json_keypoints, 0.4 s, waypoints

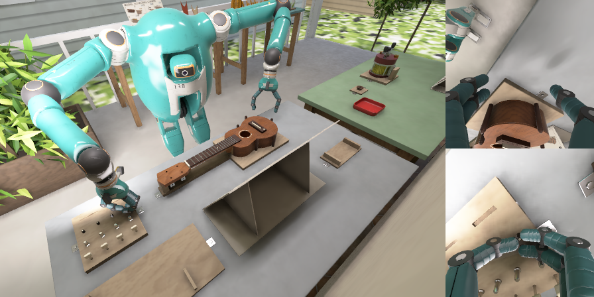R 489 -432 15, 0 0 -100, 51 86 0, 0, tips 0 -10 129, 12 9 131, -12 6 129. L 332 306 59, 18 -21 -96, 77 64 0, 89, tips 0 54 145, 12 -53 147, -12 -53 147. Base. Camera 1004 -347 646, -63 37 -68, 54 84 -3
{"right": {"points": [489.2, -431.5, 134.6, 483.8, -440.7, 14.6, 494.2, -423.0, 14.5], "thumb": [0.0, -10.3, 129.1], "index": [11.5, 8.9, 131.0], "middle": [-11.5, 5.6, 129.3]}, "left": {"points": [310.2, 331.3, 174.0, 373.9, 341.0, 58.9, 290.2, 270.5, 58.7], "thumb": [0.0, 53.8, 145.3], "index": [11.5, -52.9, 146.7], "middle": [-11.5, -52.6, 146.6]}, "base": [0.0, 0.0, 0.000]}

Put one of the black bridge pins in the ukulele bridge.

{"right": {"points": [489.4, -431.6, 137.0, 484.3, -440.6, 17.1, 494.4, -423.3, 17.0], "thumb": [0.0, -8.2, 127.6], "index": [11.5, 5.8, 129.7], "middle": [-11.5, 5.0, 129.1]}, "left": {"points": [310.0, 331.3, 174.3, 373.6, 341.0, 59.2, 289.9, 270.6, 59.0], "index": [11.5, -52.9, 146.9], "middle": [-11.5, -53.0, 146.8]}}
